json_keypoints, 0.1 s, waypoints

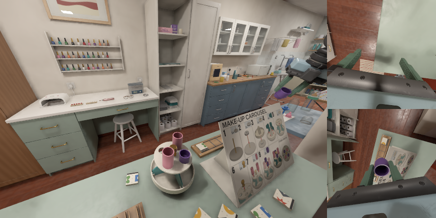R 447 -698 333, 39 -5 -92, -78 -54 -31, 40. L 344 428 169, 1 0 -100, 0 -100 0, 110. Base. Camera 215 -34 474, 83 -33 -44, -37 -93 0
{"right": {"points": [400.2, -692.3, 443.7, 470.8, -681.9, 342.7, 423.8, -714.6, 324.3]}, "left": {"points": [343.4, 427.7, 289.5, 344.3, 363.2, 169.2, 344.4, 493.2, 169.8]}, "base": [0.0, 0.0, 0.000]}

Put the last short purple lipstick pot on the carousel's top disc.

{"right": {"points": [417.7, -658.5, 447.4, 484.4, -648.6, 344.1, 442.7, -684.3, 329.4]}, "left": {"points": [343.6, 428.1, 289.5, 343.7, 363.1, 169.5, 343.6, 493.1, 169.5]}, "base": [-0.5, 0.5, 0.000]}
